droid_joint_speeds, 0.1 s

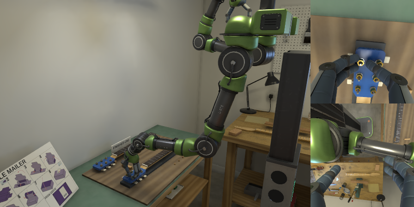R joints 14 93 114 9 104 -9, 223 -274 1747, -17 4 -98, 99 0 -17, 90, tips 0 -54 146, 12 53 147, -12 53 147. L joints 6 8 79 8 -46 169, 579 265 928, 1 0 -100, 100 -3 1, 12, tips 0 16 146, 12 -14 146, -12 -14 147. Torso joints 836. Base. Camera -177 1191 1672, 53 -81 -27, -84 -55 1

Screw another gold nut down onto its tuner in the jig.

[0.00, 0.00, 0.00, 0.00, 0.00, 0.00, 0.29, 0.000, 0.000, 0.000, 0.000, 0.000, 0.000, 0.000, 0.000, 0.000, 0.02, -0.02, 0.02, 0.09, -0.01, -0.13, 0.95, 0.000, -0.025, 0.000, 0.000, 0.034, 0.000, 0.000, 0.026, 0.000, 0.000, 0.000, 0.000, 0.00]
